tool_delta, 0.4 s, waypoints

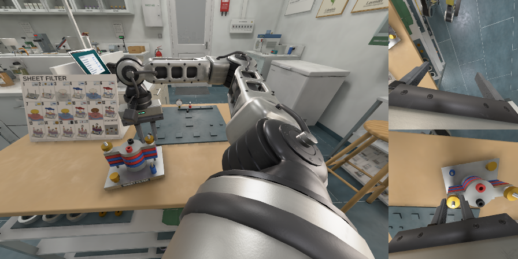R -151 277 334, 0 100 0, -94 0 -34, 29. L -429 38 -113, 0 100 0, -47 0 -88, 110. Base. Head -62 36. Camera 1209, 0 59 81, 100 0 0

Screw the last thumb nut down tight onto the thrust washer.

R499499500500500602471 L500500500
